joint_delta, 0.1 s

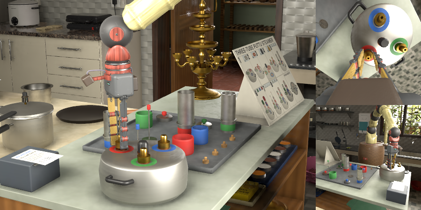R joints -38 41 23 62 1 55 163, 605 451 128, -1 0 -100, -81 59 1, 30. Torso joints 307. Base. Camera -153 1505 571, 50 -82 -26, -85 -52 -1

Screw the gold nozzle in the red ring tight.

R498499501501495498558515 B500500500
